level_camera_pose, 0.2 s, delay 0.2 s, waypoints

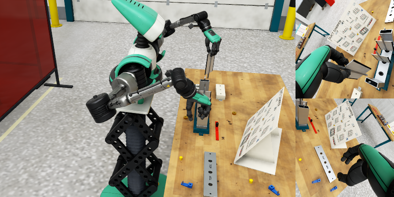R 195 659 1039, -2 100 0, 90 1 44, 32, tips 15 23 124, 24 71 125, 6 70 125, -10 40 66, -22 39 60. L 370 636 1683, 6 100 5, -63 0 77, 2, tips 15 -36 124, 24 -54 125, 7 -52 125, -10 -42 57, -22 -42 52. Base. Camera 1012, 0 49 87, 100 0 0
R549665510498600500590501544032t500500500i500500500m500500500r500500500l500500500 L593659671506600505437500577002t500500500i500500500m500500500r500500500l500500500 B500500500

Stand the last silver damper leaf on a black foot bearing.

R549665510498600500590501544033 L590674663507600501482501598000t500491497i499503499m500505498r500501501
